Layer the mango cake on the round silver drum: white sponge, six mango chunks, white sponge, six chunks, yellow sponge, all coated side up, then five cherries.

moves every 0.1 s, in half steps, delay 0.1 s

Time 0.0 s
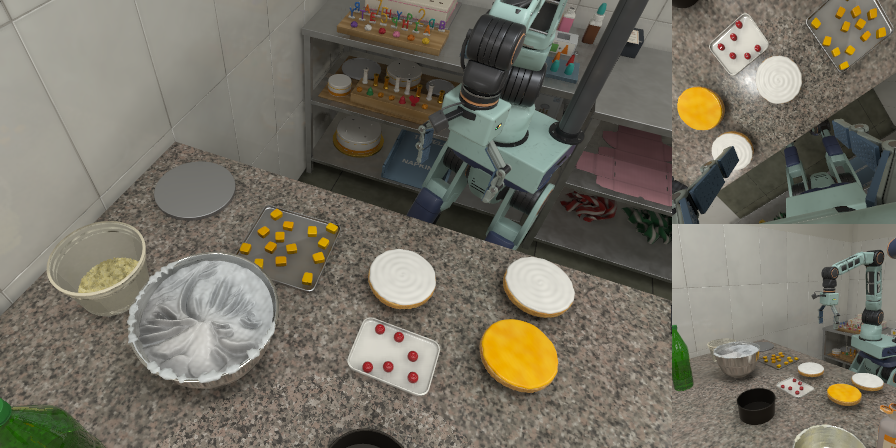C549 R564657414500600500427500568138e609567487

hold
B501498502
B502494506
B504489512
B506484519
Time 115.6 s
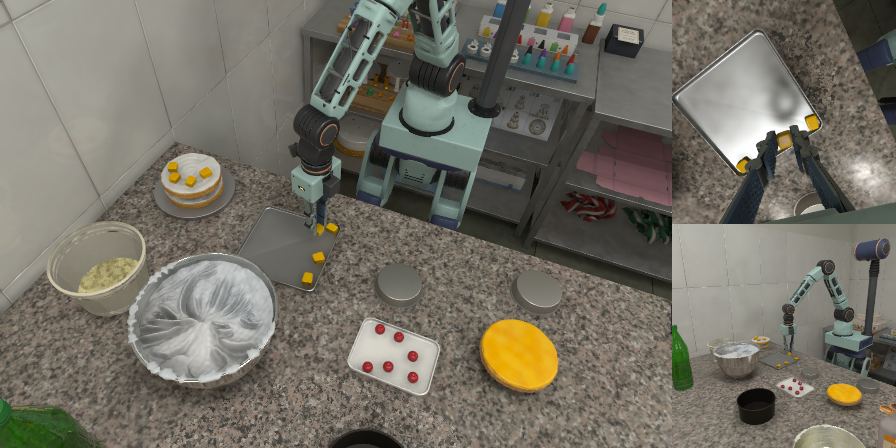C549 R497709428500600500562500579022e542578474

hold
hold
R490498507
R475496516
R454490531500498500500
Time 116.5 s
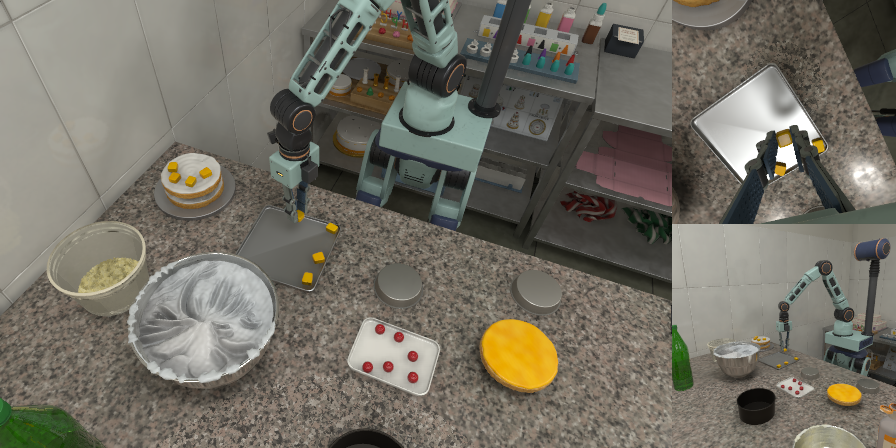C549 R483706438500600500561500579022e536579477

R409480560500498500500
R411482559500498500500
R410482562500496502500
R408482564
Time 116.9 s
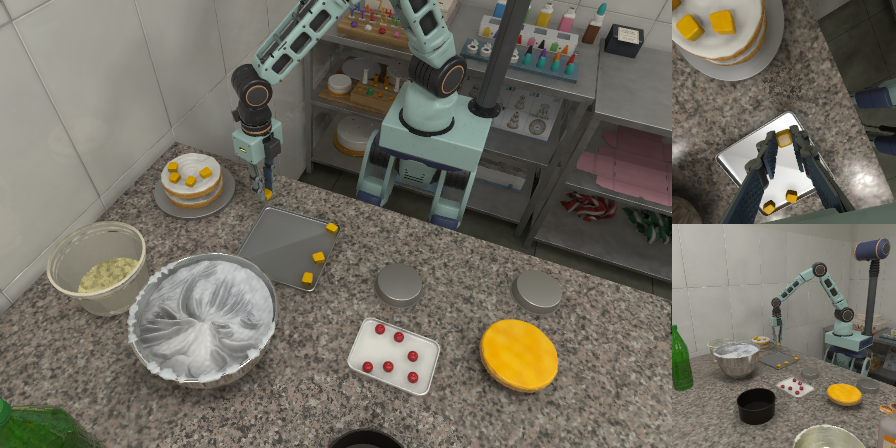C549 R463702451501600500559500581022e528581481

R410482562500498500500e451522523
R409482560500496500500e447526523
R410482562e449530521
R413486559502498502500e451536521
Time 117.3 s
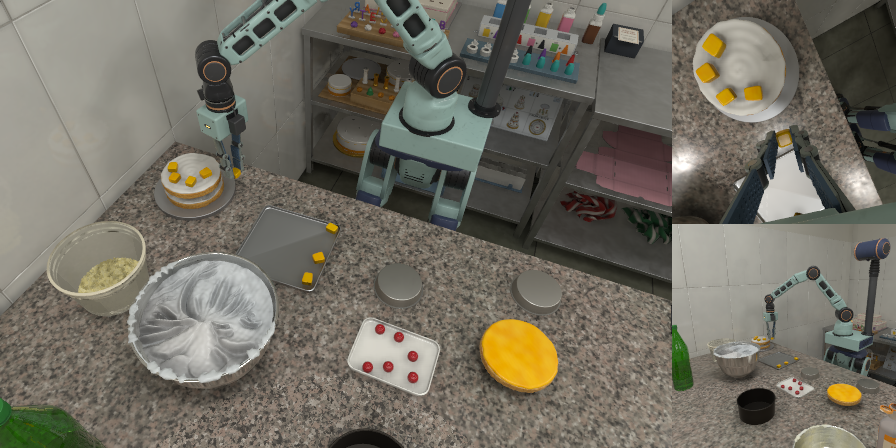C549 R443698465501600500557500582022e517587486

R421492553502496502500e451538519
R436506542
R456522529
R475534516
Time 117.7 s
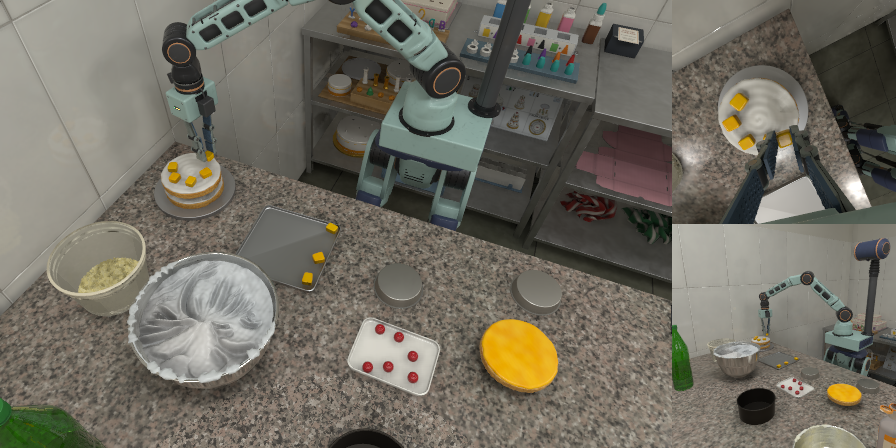C549 R426696476501600500555499584022e506595490

R490536507
R498528500
R500514500
R502506500
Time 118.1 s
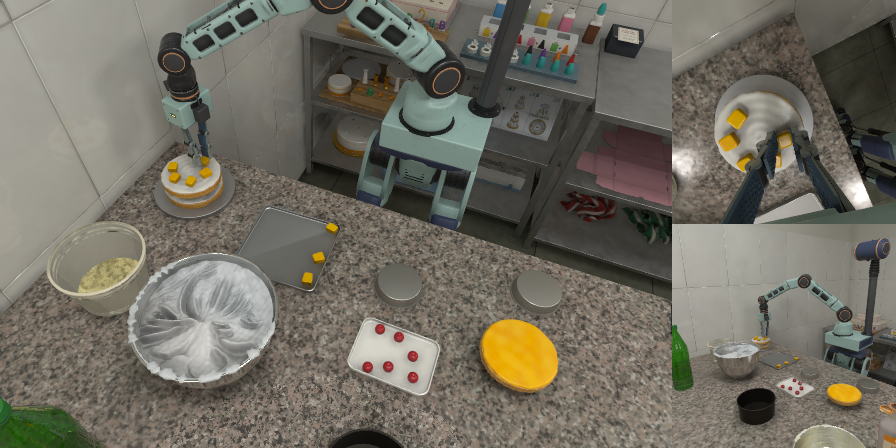C549 R422703478500600500555499584022e502599490

R502502500
hold
hold
R500500500500500500510
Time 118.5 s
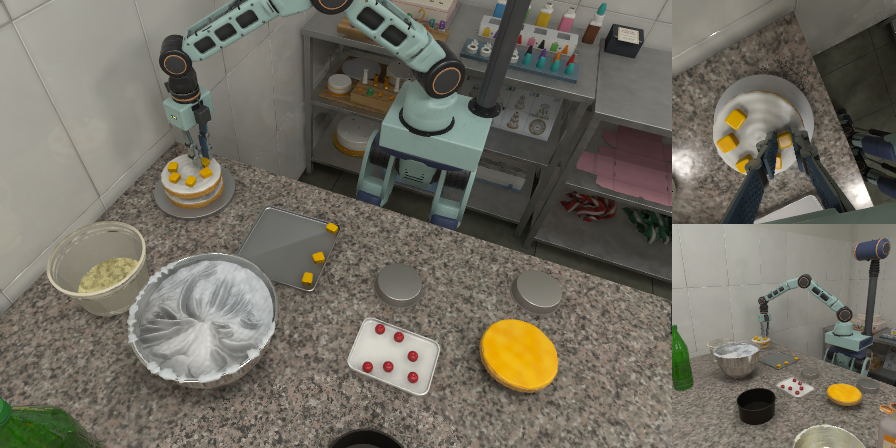C549 R422704478500600500555500584022e502599490

hold
hold
hold
R500498500
R500486500
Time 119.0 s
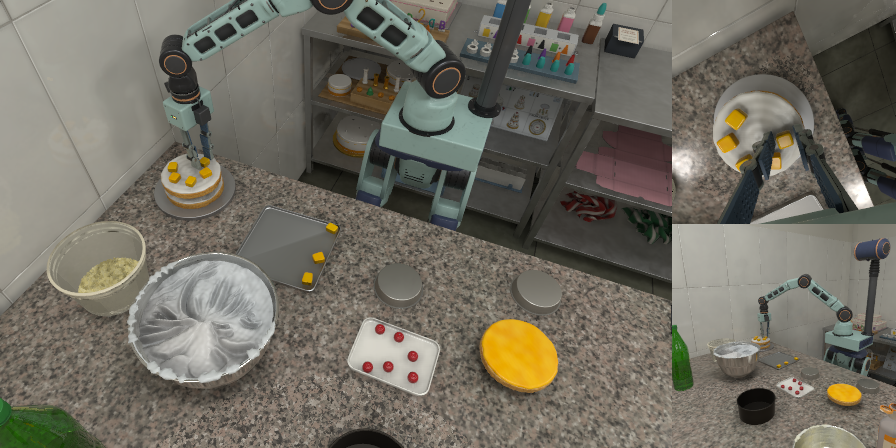C549 R422704478500600500555500584032e502599490

R500470498
R507454492498498500500
R517448481500496500500
R534460462500494500500
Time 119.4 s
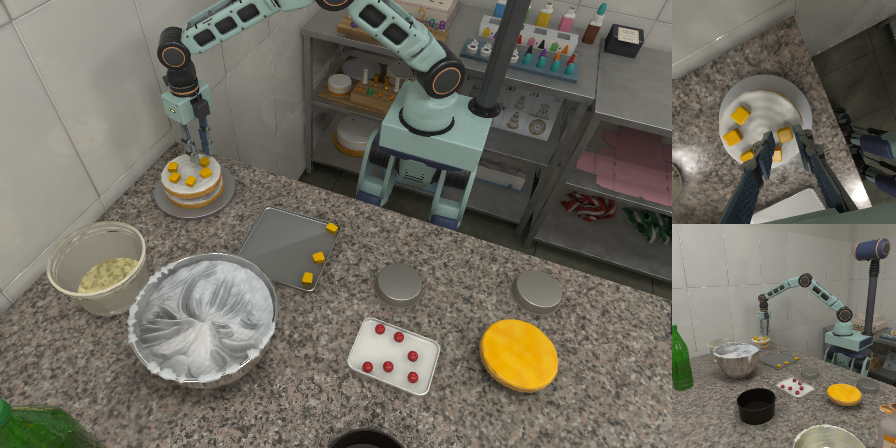C549 R423698478500600500554500584032e504597490

R549482443500492500500
R562500430500490500500
R569512420500488498504
R573518417500488498500
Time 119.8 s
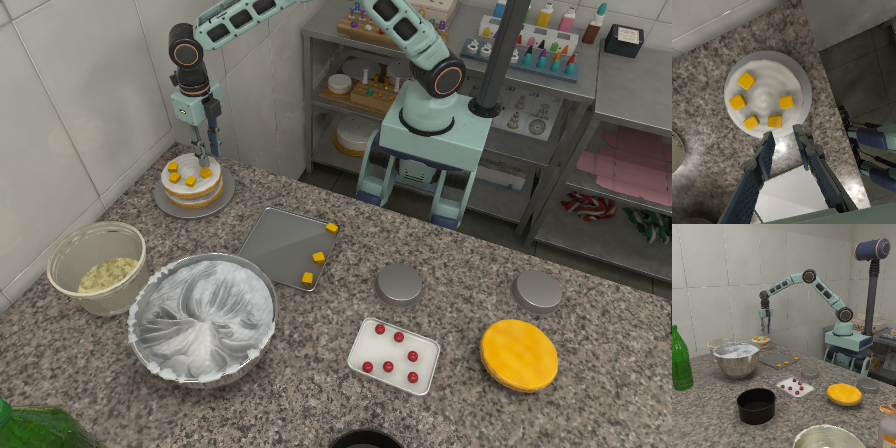C549 R433693466499600500549500587032e512590487

R573520417500488500500
R573518419500486500500
R573518417500486498500
R571518418500488498500
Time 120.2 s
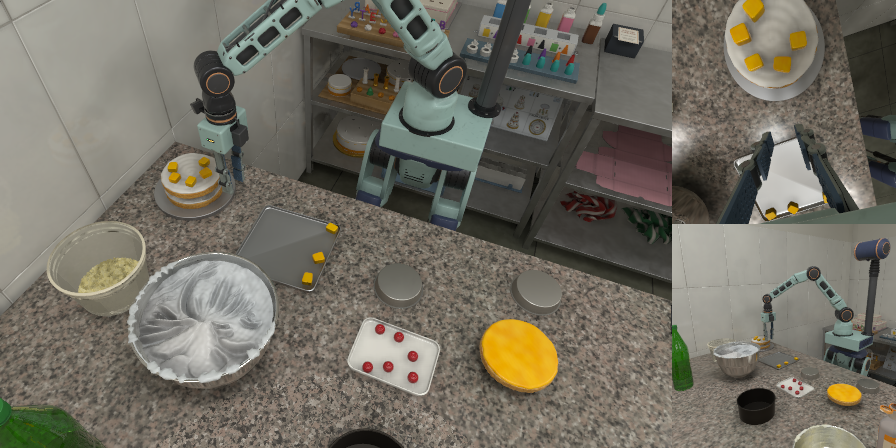C549 R450697448500600500540500592036e520586480

R571518420500488500500
R573518417498488500500
R573518417498488500500
R573518417500488500500
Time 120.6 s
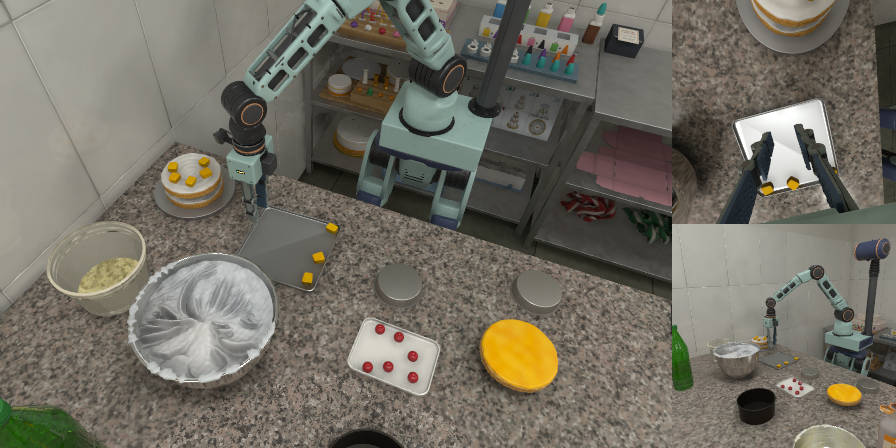C549 R466701430500600500532500595036e527585474

R573518419500488498500
R571518420500488498500e514512469
R569520422500488500500
R558522432498490500500
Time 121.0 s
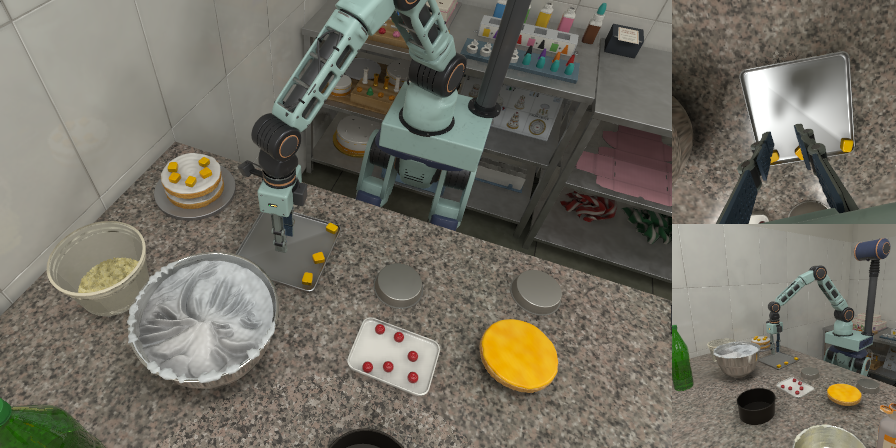C549 R482705412500600500523500597036e531587466

R547522445498492500500
R528520468500494500500
R515516483
hold
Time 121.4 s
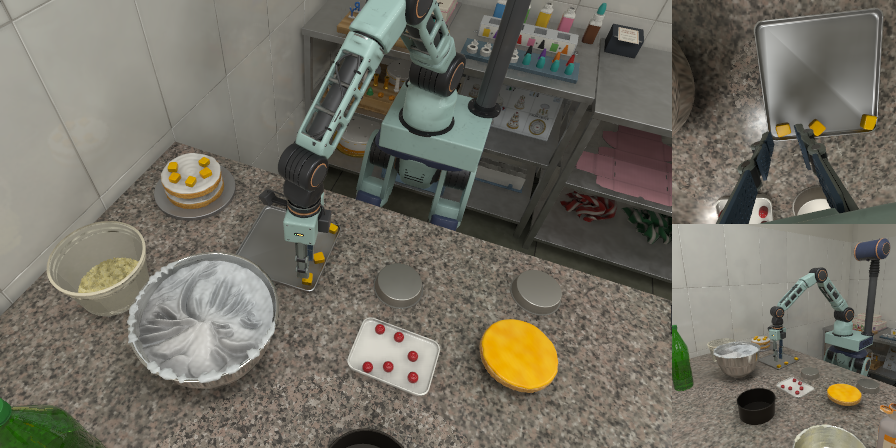C549 R493710400500600500516500599036e534590459

R500502498
R500500500
hold
hold
R498508502498498500500
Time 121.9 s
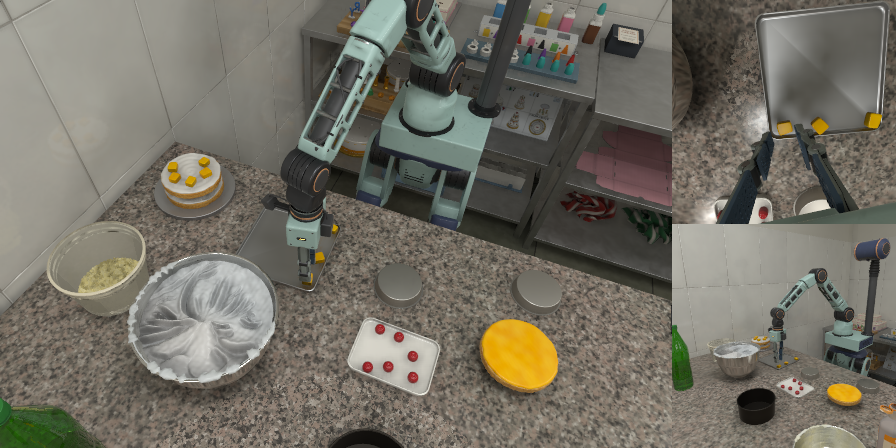C549 R493711400500600500516500599036e534591459

R498520502
R500532502500498498500
R500538500
R500532500500498500500
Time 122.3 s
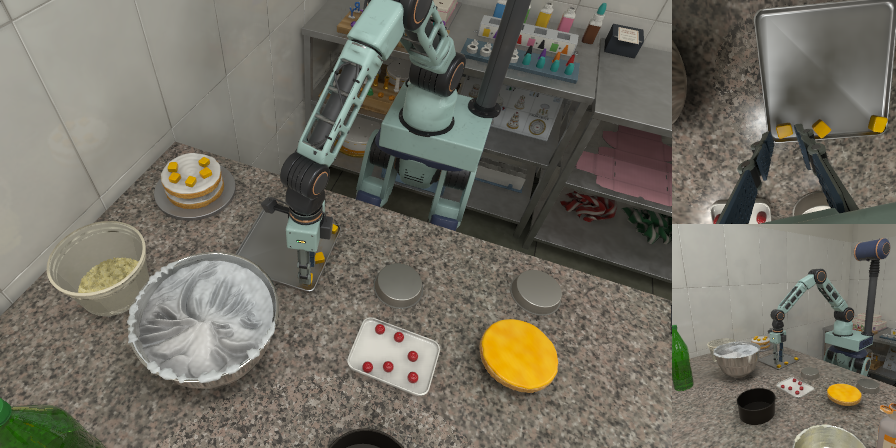C549 R493715400500600499515501599036e533592458

R500520500
R500510500
hold
hold
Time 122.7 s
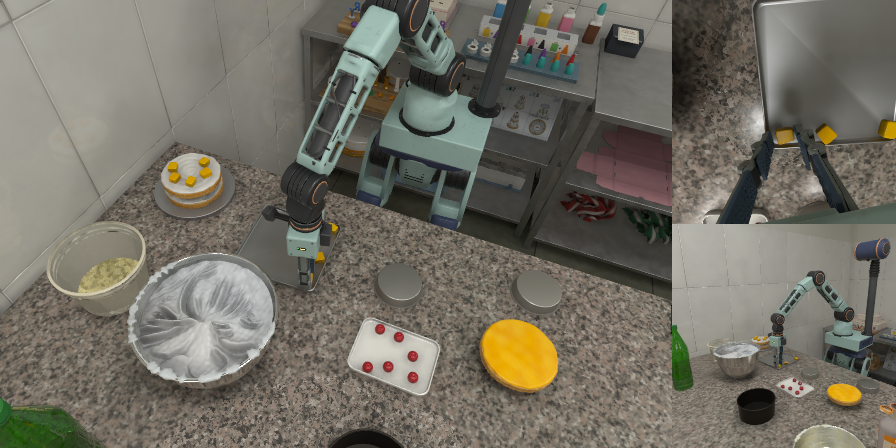C549 R493719400500600499514501599036e531594456

R500500502
R500498504
R503498512
R503500520
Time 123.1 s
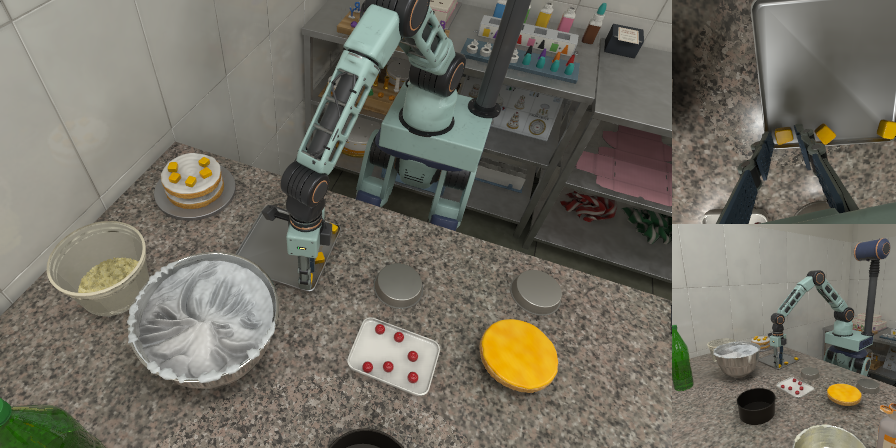C549 R493719400500600499514501599036e532594456

R501504516
R500508504
R500506500
R500502500
